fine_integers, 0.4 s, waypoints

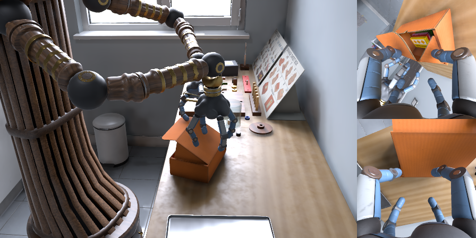R 740 -53 163, 1 2 -100, 70 71 2, 110, tips 0 -65 178, 65 0 179, 0 65 179, -65 0 179. L 647 97 166, 35 -75 -57, -20 53 -82, 109, tips 0 65 179, 65 0 179, 0 -64 179, -64 0 179. Base. Camera 1074 -1091 799, -37 81 -45, 92 40 -3
74012,-5270,16309,-11973,-29040,-421,10983,0,-6475,17839,6462,-4,17899,1,6468,17866,-6470,-17,17851,64740,9720,16621,-5111,25543,-13274,10915,0,6469,17890,6470,-31,17871,10,-6406,17887,-6376,2,17863,0,0,0

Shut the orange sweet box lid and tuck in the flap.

73698,-2998,13923,-12121,-28932,2,11010,0,-6469,17842,6484,-27,17897,1,6507,17870,-6508,-18,17855,61734,12241,20407,-5062,25533,-13232,10932,0,6441,17893,6290,244,17863,10,-6401,17841,-6416,2,17868,1,-6,4
